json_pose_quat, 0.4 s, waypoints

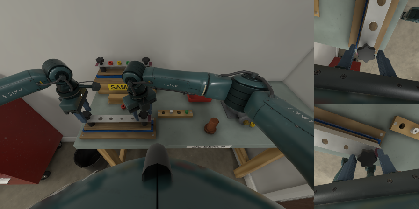R 437 59 115, 4 -4 -100, 52 -85 5, 49. L 435 296 119, 0 1 -100, -100 -6 0, 49. Base. Head 0 49. Camera 107 0 555, 66 0 -75, 0 -100 0
{"right": {"position": [0.437, 0.059, 0.115], "rotation": [0.023, 0.962, 0.272, 0.013], "gripper": 0.049}, "left": {"position": [0.435, 0.296, 0.119], "rotation": [0.002, -0.729, 0.685, 0.004], "gripper": 0.049}, "base": [0.000, 0.000, 0.000], "head": [0.001, 0.852]}

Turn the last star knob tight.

{"right": {"position": [0.437, 0.058, 0.115], "rotation": [0.026, 0.729, 0.684, 0.001]}, "left": {"position": [0.434, 0.296, 0.118], "rotation": [0.005, -0.961, 0.277, 0.003]}, "head": [0.003, 0.850]}
